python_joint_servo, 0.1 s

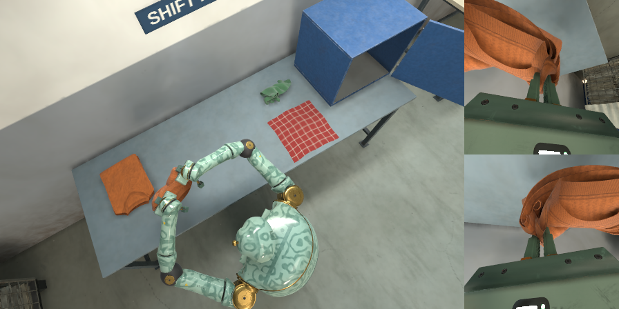R joints 123 21 -78 84 115 -114 97, 617 -81 378, 58 4 -81, -5 100 1, 8. L joints 118 18 -68 82 115 -130 109, 615 85 382, 57 2 -82, -5 100 -1, 9. Torso joints 244. Base. Camera 81 77 1547, 28 -29 -92, -87 -49 -11
right.servo_j([2.150, 0.365, -1.360, 1.467, 2.001, -1.996, 1.686])
right.gripper.move(0.008)
left.servo_j([2.054, 0.308, -1.194, 1.439, 2.012, -2.261, 1.895])
left.gripper.move(0.009)
torso.move(0.244)
base.move(0.000, 0.000, 0.000)

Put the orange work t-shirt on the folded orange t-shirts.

right.servo_j([2.151, 0.364, -1.362, 1.467, 2.002, -1.997, 1.690])
right.gripper.move(0.005)
left.servo_j([2.054, 0.309, -1.194, 1.442, 2.011, -2.261, 1.894])
left.gripper.move(0.006)
base.move(0.021, 0.036, -0.032)
